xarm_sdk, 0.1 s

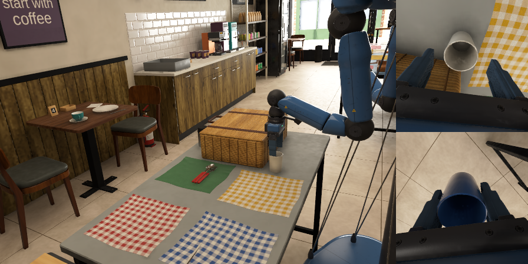R 329 -421 904, 0 0 -100, 19 98 0, 59. L 309 285 907, 0 0 -100, -43 90 0, 87. Base. Camera -510 1225 1451, 78 -52 -34, -57 -82 -7
right.set_servo_cartesian([329.3, -420.5, 903.8, -179.8, 0.2, 169.2])
right.set_gripper_position(535)
left.set_servo_cartesian([308.6, 285.2, 906.7, -179.9, -0.1, -154.6])
left.set_gripper_position(788)
base.move(0.0, 0.0, 0.0)

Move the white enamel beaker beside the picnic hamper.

right.set_servo_cartesian([329.3, -420.4, 904.4, -179.8, 0.2, 169.1])
right.set_gripper_position(511)
left.set_servo_cartesian([308.7, 285.2, 901.5, -179.9, -0.1, -155.1])
base.move(0.0, -0.1, 0.0)
